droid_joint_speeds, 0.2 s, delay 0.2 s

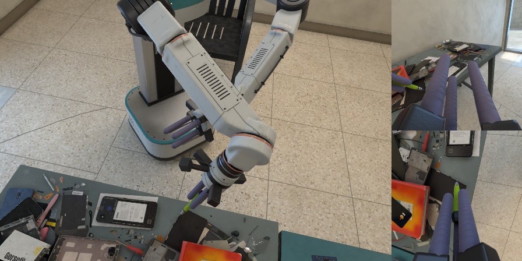R joints 107 11 26 41 -26 -98 -56, 785 -375 850, -10 -45 -89, -97 -14 18, 13. L joints 86 3 67 74 70 -31 38, 615 -340 902, 9 -100 0, -100 -9 2, 38. Torso joints 638. Camera 988 -550 1513, -47 36 -80, 55 84 6

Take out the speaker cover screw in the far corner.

[0.00, -0.02, 0.00, 0.00, 0.01, -0.01, 0.02, 1.00, 0.00, 0.00, 0.00, 0.00, 0.00, 0.00, 0.00, 0.67, 0.000]
